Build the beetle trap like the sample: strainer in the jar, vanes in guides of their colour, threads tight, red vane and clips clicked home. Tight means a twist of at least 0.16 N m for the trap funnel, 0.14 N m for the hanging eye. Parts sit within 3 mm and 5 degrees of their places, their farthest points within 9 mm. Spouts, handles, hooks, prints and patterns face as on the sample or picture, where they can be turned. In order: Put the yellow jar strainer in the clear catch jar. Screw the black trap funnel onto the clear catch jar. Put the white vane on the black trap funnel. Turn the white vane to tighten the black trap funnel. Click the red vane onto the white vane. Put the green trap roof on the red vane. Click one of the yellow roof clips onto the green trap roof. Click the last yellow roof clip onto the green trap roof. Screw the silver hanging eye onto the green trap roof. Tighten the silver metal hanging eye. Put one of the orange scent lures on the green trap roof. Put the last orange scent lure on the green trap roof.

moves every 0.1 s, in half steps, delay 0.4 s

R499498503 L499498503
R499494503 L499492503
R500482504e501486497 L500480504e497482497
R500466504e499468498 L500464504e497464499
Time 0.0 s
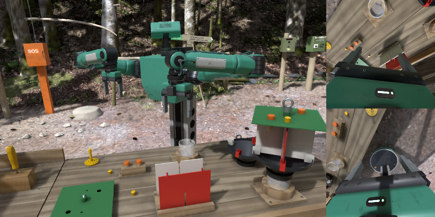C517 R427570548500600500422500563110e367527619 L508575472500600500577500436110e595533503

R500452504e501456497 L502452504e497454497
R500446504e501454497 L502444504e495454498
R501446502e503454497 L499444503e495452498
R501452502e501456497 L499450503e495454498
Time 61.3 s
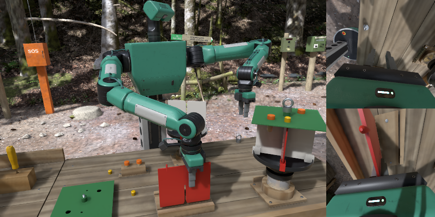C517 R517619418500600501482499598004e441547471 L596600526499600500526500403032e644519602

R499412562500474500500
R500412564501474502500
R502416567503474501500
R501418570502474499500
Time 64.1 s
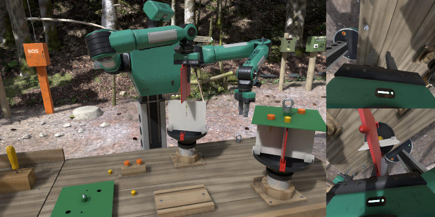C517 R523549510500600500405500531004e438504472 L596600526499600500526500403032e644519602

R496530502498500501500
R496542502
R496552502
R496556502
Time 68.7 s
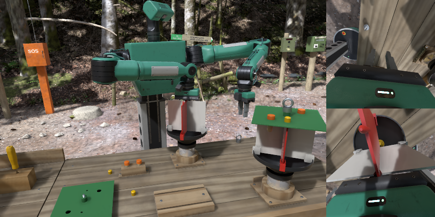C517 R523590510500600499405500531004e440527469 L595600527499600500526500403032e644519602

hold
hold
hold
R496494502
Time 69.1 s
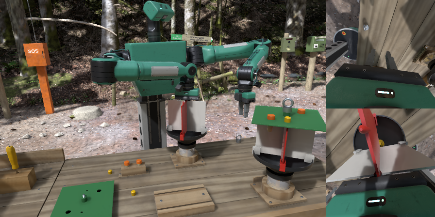C517 R523590509500600500405500531004e439527469 L596600526499600500526500403032e644519602

R496492502
R498492501
hold
hold
hold
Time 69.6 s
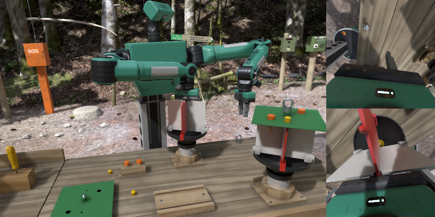C517 R523590509500600500405500531004e439527469 L596599526499600500526500403032e644519602

R496500502
R496502502500500500518
R496502502
hold
hold
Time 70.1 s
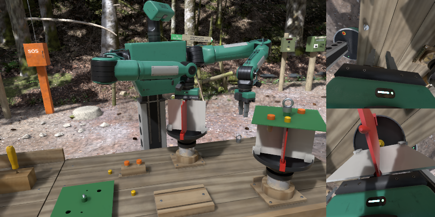C517 R523589509500600500405500531004e439526469 L596599526499600500526500403032e644519602

hold
hold
R498486501
R498470501
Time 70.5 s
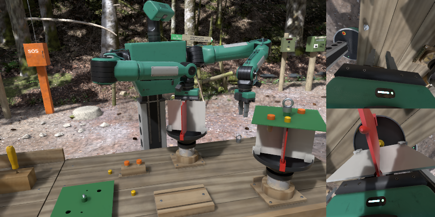C517 R523590509500600500405500531022e439527469 L596600527499600500526500403032e644519602

R498446501
R496424502
R496410502
R495408498500502500500
R478416486500508500500
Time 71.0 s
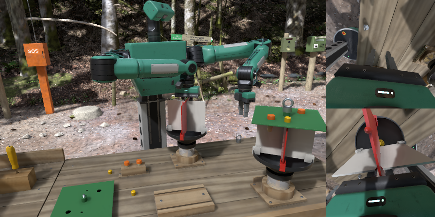C517 R523585509500600500405500531022e439525469 L596600526499600500526500403032e644519602

R458432471500512500504e448460502
R436460455500518500500
R421484441500524500503
R417504437500524500500
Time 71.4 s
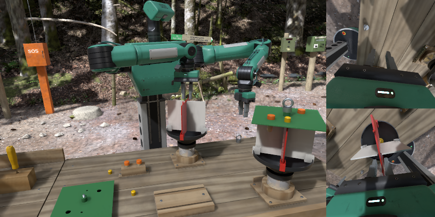C517 R522566509500600499405500532022e438515470 L596600527499600500526500403032e644519602

R417518439500522500503
R418526440500522500500
R418530440500520500500
R421536441500520500500
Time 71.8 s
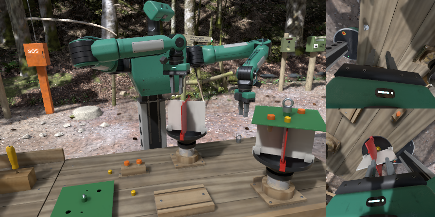C517 R508559497500600499411501546029e422510470 L595600526499600500526500403032e644519602

R422540443500520500505e419522524
R422542445500520500500
R422544445498520501500
R425548446499518503500
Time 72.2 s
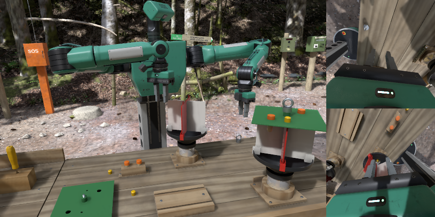C517 R491565484501600500420501559032e400516472 L596600527499600500526500403032e644519602

R426550448500518500504
R428552447500520500500
R426554448498520501500
R429556449498520501500
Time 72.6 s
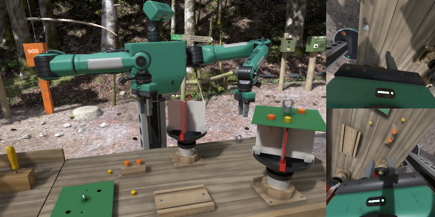C517 R475575471500600500430501571037e383521478 L595600526499600500526500403032e644519602

R429556451500520500503e465514525
R431558450500518500500
R432558452498518501500
R432560452498520501500
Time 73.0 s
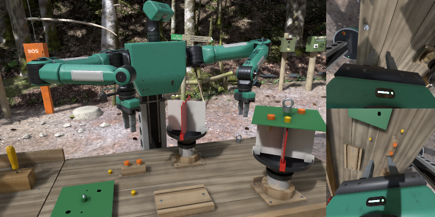C517 R459587459500600500441500581041e371528485 L595599526499600500526500403032e644519602

R433562454500520500500
R433564454500518500500
R435564453498518501500
R437566454498520501500
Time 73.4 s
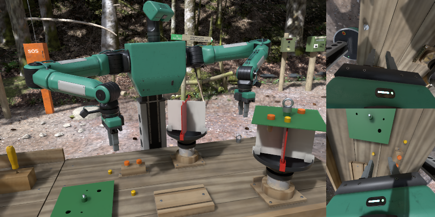C517 R444600447500600500453500588044e363531490 L595599526499600500526500403032e644519602

R439568457499522498500
R443566462499520498500
R450560468498518501500
R469544479498514501500e510510493
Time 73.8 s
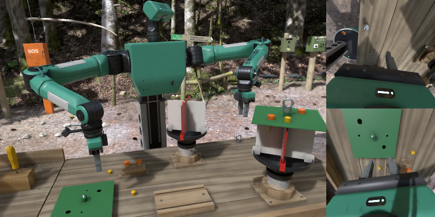C517 R430615436500600500467500594044e360536494 L595599526500600500526500403032e644519602

R485526491498508501500
R495512498
R499506503
hold
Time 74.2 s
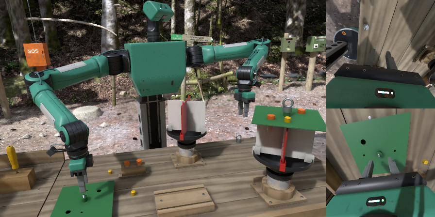C517 R418629428501600500481500598044e360541494 L595599526500600500526500403032e644519602

hold
hold
hold
hold
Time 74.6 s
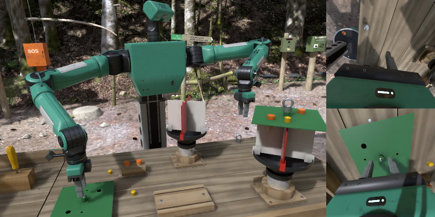C517 R417632427500600500483500599044e361542494 L595599526500600500526500403032e644519602

R503498501
hold
hold
R499498503
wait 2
R499506503
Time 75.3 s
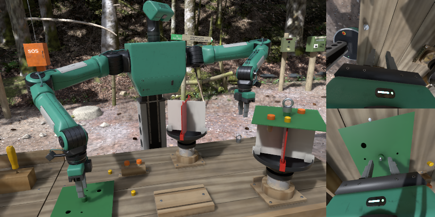C517 R418632427500600500483500599044e361542493 L595599526500600500526500403032e644519602

R501516502
R501526502
R501532502
R499530503
R499520503
R501508502
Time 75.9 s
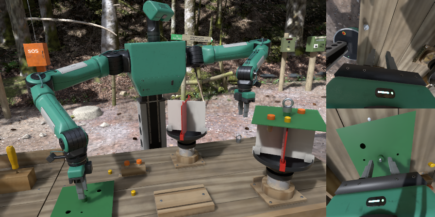C517 R418635427500600500483500599044e361543493 L595599526500600500526500403032e644519602

hold
hold
hold
R498498501500500500460
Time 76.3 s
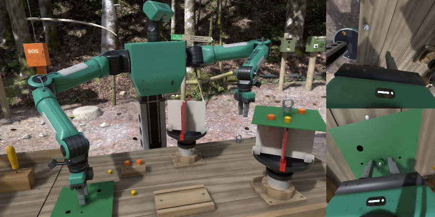C517 R418640427500600500483500599044e363546492 L595599526500600500526500403032e644519602

R498498501500500500460
R501498502500500500460
R501498502500500500479
hold
hold
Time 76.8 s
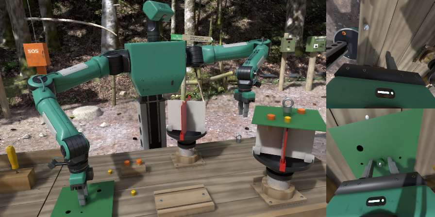C517 R418641427500600500483500599031e363546492 L595599526500600500526500403032e644519602

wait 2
R499486503
R502468504
R513444514500502500500
R527424525500504500500
R536414536500506500500
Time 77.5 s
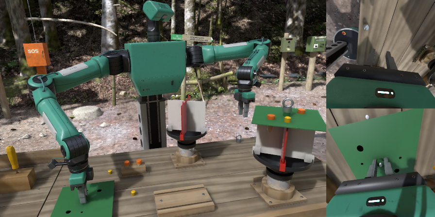C517 R418641427500600500483500599021e363546492 L595599526500600500526500403032e644519602

R543410542500508500500
R548412544500510500500
R550414548502510499500e502468495
R553416549502508499500
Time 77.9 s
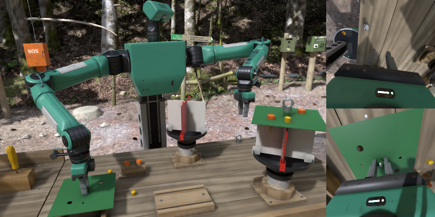C517 R421630430500600500484500599021e360542494 L595599526500600500526500403032e644519602

R555418548500508500500
R556420551500508500500
R558420551502508499500
R560424550502508499500
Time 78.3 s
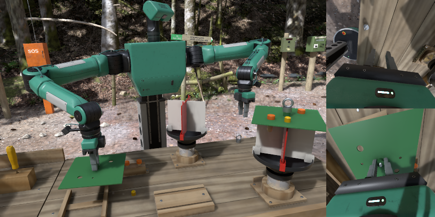C517 R431611439500600500491500600021e358535495 L595599526500600500526500403032e644519602

R562426551500510500500
R563428553500510500500
R563430553500508500500e541468470
R566434554500508500500 Le499496494
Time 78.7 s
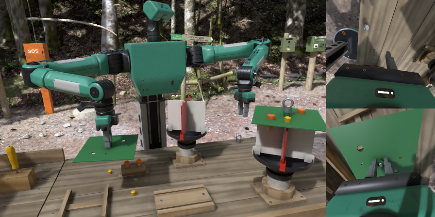C517 R443594450500600500497500600021e360530493 L595599526500600500526500403032e644519602

R569436555502508499500
R572438557502508499500
R574446557500508500500
R576448556500508500500
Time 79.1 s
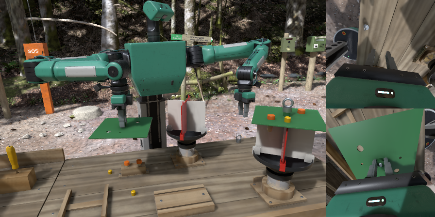C517 R456578461500600500504500600021e367525488 L595600526500600500526500403032e644520602

R578452555500508500500
R581458558499510498500
R584464559499510498500
R584472559500508500500
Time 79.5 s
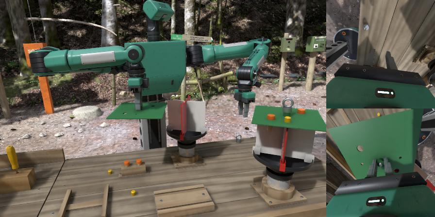C517 R472566473500600500511500599021e380517480 L595600526500600500526500403032e644519602

R585480558500508500500
R588490554499510498500e601476490
R586502555501510497500e599482495
R582516551502510499500
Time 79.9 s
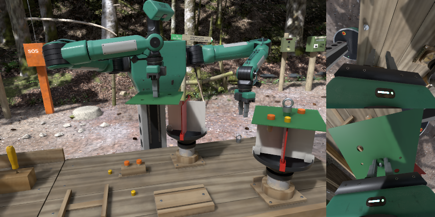C517 R490557486500600499518501598021e398511474 L595600526500600500526500403032e644519602

R571526540500510500500
R545528526499508498500
R519522513499504498500
R502514504
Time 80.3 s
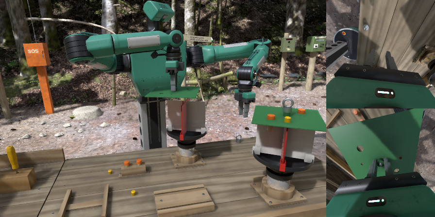C517 R510555498500600500525500597021e421506471 L596600526499600500526500403032e644520602

R496508502
hold
hold
hold
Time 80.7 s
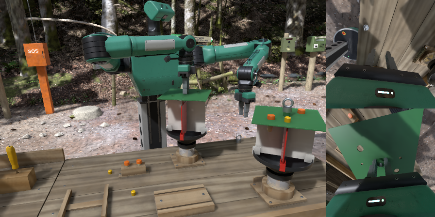C517 R521561504500600500531500595021e434507471 L596600526499600500526500403032e644519602

hold
hold
hold
R494498501
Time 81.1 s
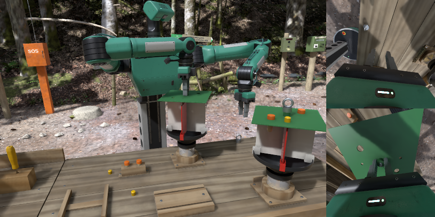C517 R521562504500600500531500595021e434508471 L596600526499600500526500403032e644519602

hold
hold
R496496502
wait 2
R497504503
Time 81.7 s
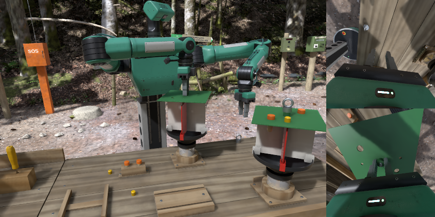C517 R521562504500600500530500595021e434508471 L596600526499600500526500403032e644519602

R497512503
R496516502
R498516501
R498514501
R497514503500500500515
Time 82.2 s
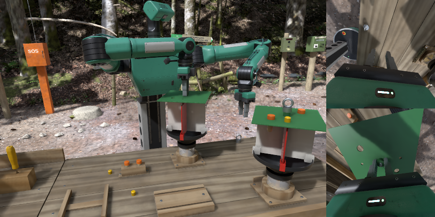C517 R521563504500600500530500595021e434508471 L596600527499600500526500403032e644519602

hold
R496502502
hold
hold
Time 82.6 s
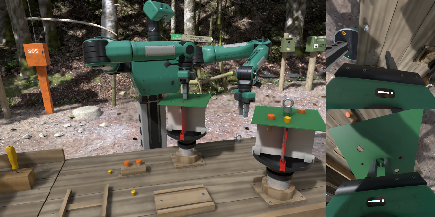C517 R521567504500600500531500595025e434510470 L596600526499600500526500403032e644519602

hold
R498484501
R496470500
R490452492
R479444477
R460456450500498500500
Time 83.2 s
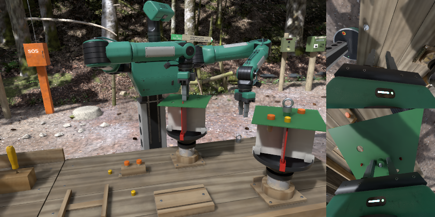C517 R521568504500600500531500595036e434511470 L596600526499600500526500403032e644519602

R441478428500496500500
R432498419500496500500
R432512419500496500500
R434526422500496500500
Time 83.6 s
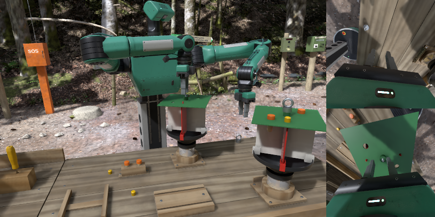C517 R519559502500600500531500595036e431507471 L596600527499600500526500403032e644519602

R434536427500496500500e431526507
R436546430
R437552434498498501500
R439562438498496501500
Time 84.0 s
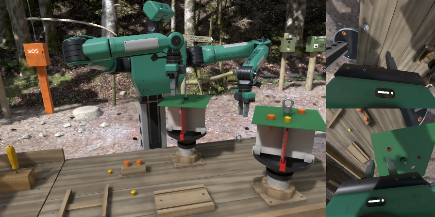C517 R506557484500600500528500596036e414510471 L595600526499600500526500403032e644519602

R441568443500496500500
R444574449499496498500
R447578451
R450584457500498500500
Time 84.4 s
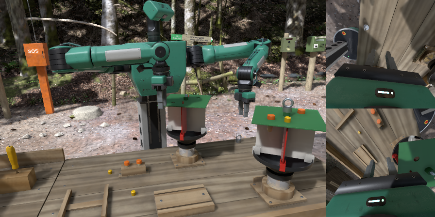C517 R493567468500600500525500597036e399516473 L596600527499600500526500403032e644519602

R452586462500496500497
R457590467498496501500e480532509
R460590470498496501500
R462594473
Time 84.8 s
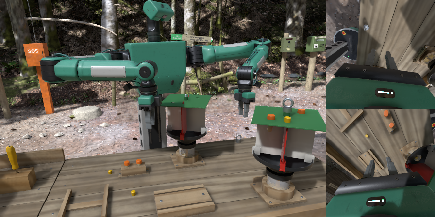C517 R481584456500600500523500597036e389525475 L595600526499600500526500403032e644519602

R463596477499498498500
R467596480499496498500
R468598484
R474594490498496501500
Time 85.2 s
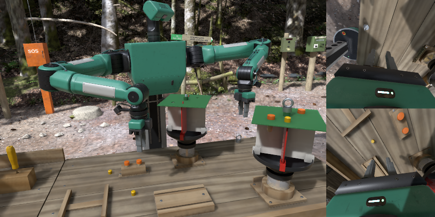C517 R471603448500600500520500598033e384533478 L595600526499600500526500403032e644519602

R480584494
R488560497e511522500
R493538499500498500500
R498516501
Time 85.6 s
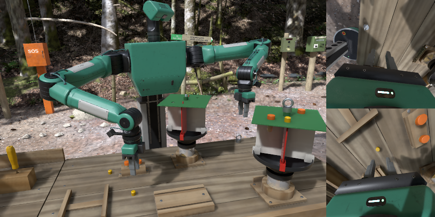C517 R464625443500600500518500598033e382543479 L595599526499600500526500403032e644519602

R499506503
R498500501
hold
hold
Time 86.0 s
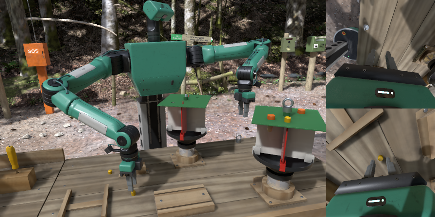C517 R461640442500600500516500599033e384548480 L595599526499600500526500403032e644519602

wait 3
R501498502
hold
R501498502
hold
hold
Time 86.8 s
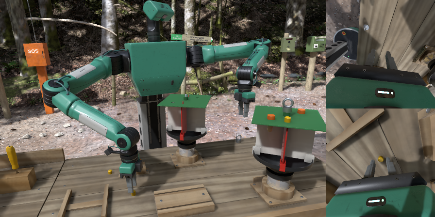C517 R461641442500600500516500599033e384549480 L595600526499600500526500403032e644519602

R499510503
R499522503499500498500
R499526503
R498524501
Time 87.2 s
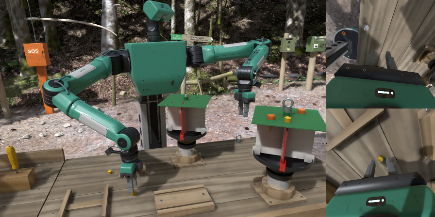C517 R462641442500600500516500599033e384549480 L595600526499600500526500403032e644519602

R500514500
hold
hold
R499498503
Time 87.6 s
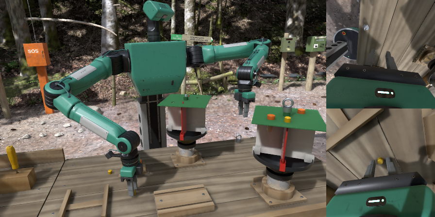C517 R462645442501600500516500599033e385551480 L595600526499600500526500403032e644519602

R499498503500500500467
hold
hold
hold
hold
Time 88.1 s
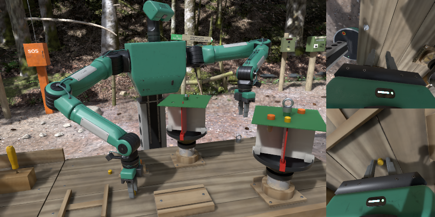C517 R462647442501600500516500599033e386552480 L595600526499600500526500403032e644519602

hold
R498486501
R500470500
R504446500
R509424500
R517408503
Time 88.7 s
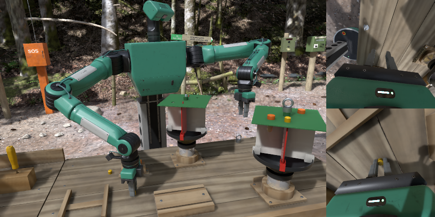C517 R462647442501600500516500599017e386552480 L595600526499600500526500403032e644519602

R523400507
R527400512e507456490
R530400513e510452489
R532402518
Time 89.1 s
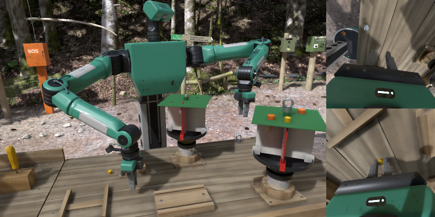C517 R463636442501600500516500599017e384547480 L595600526499600500526500403032e644519602

R535406524
R539408528
R541410532
R545412537
